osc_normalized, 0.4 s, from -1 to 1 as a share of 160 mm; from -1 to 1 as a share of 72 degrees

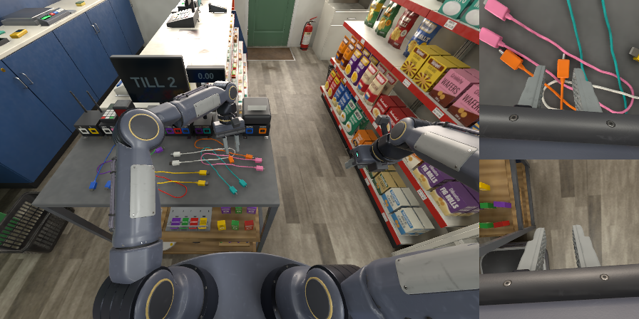R 415 -383 1010, 34 0 -94, 1 -100 0, 31. L 540 29 947, -31 -9 -95, -30 95 0, 32. Base. Head 0 52. Camera 49 -1 1505, 62 0 -79, 0 -100 0

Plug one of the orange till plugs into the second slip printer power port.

[0.000, 0.000, 0.000, 0.000, 0.000, 0.000, 0.44, -0.022, 0.033, -0.227, 0.010, -0.052, 0.019, 0.50, 0.000, 0.000, 0.000, 0.000, 0.000]
